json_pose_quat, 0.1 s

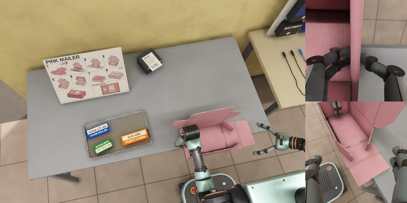R 317 -156 952, 42 67 -61, 88 -46 10, 126, tips 0 -75 145, 12 75 146, -12 74 147. L 389 202 829, -3 1 -100, 3 100 1, 12, tips 0 12 141, 12 -17 145, -12 -17 145. Base. Camera 145 444 2185, 37 -9 -93, -21 -98 1
{"right": {"position": [0.317, -0.156, 0.952], "rotation": [0.189, -0.754, -0.486, -0.400], "gripper": 0.126, "thumb": [0.000, -0.075, 0.145], "index": [0.012, 0.075, 0.146], "middle": [-0.012, 0.074, 0.147]}, "left": {"position": [0.389, 0.202, 0.829], "rotation": [0.017, -0.016, -1.000, -0.006], "gripper": 0.012, "thumb": [0.000, 0.012, 0.141], "index": [0.012, -0.017, 0.145], "middle": [-0.012, -0.017, 0.145]}, "base": [0.000, 0.000, 0.000]}

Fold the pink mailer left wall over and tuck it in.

{"right": {"position": [0.317, -0.155, 0.952], "index": [0.012, 0.074, 0.147]}, "left": {"position": [0.388, 0.201, 0.826], "rotation": [0.018, -0.016, -1.000, -0.007], "gripper": 0.030, "thumb": [0.000, 0.025, 0.144], "index": [0.012, -0.024, 0.146], "middle": [-0.012, -0.025, 0.146]}}
